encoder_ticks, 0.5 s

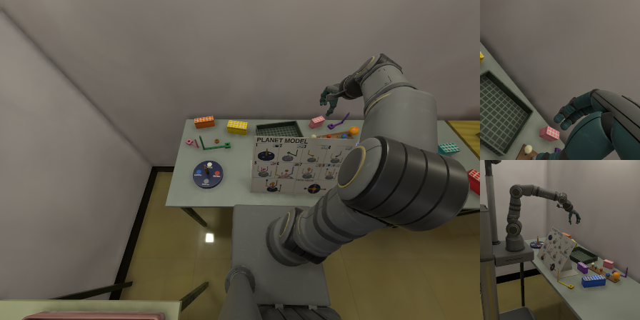R joints 24 -1 -1 104 19 43 -39, 475 -139 352, 0 -8 -100, 100 5 0, 42, tips 13 12 104, 18 66 105, 3 67 105. Torso joints 576. Base. Camera 7 160 752, 52 1 -86, 2 -100 0
2321,2039,2040,3232,2265,2540,1602,42,13,12,104,18,66,105,3,67,105,576,0,0,2048

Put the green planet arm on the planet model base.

2196,2080,2151,3323,2041,2366,1925,42,13,12,104,18,67,105,4,67,105,576,0,0,2048
